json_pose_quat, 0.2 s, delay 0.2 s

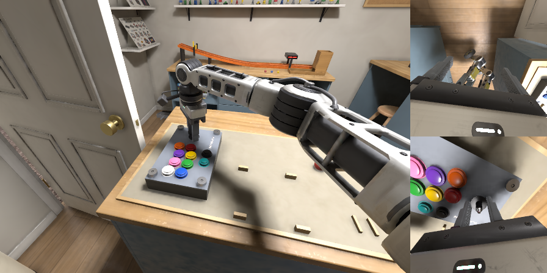R 591 -153 73, 0 0 -100, 100 6 0, 35. L 250 359 195, 0 0 -100, 71 -70 0, 110. Base. Camera 122 -29 418, 76 -27 -59, -34 -94 0
{"right": {"position": [0.591, -0.153, 0.073], "rotation": [0.000, 0.684, 0.730, -0.001], "gripper": 0.035}, "left": {"position": [0.250, 0.359, 0.195], "rotation": [0.000, 0.922, 0.387, 0.001], "gripper": 0.110}, "base": [0.000, 0.000, 0.000]}

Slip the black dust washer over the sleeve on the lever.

{"right": {"position": [0.591, -0.154, 0.067], "gripper": 0.047}, "left": {"position": [0.250, 0.359, 0.194]}}
